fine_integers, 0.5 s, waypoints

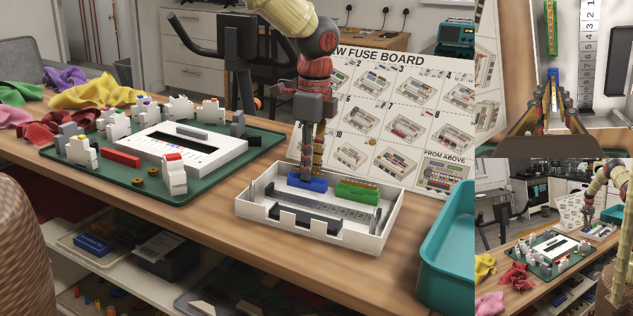R 699 -227 50, 1 0 -100, -93 -37 -1, 13. Base. Camera 25 -811 480, 58 70 -42, 77 -63 0
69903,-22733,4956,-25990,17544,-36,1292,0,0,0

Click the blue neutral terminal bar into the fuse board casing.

69954,-22748,4942,-26010,17560,-64,709,3,19,2
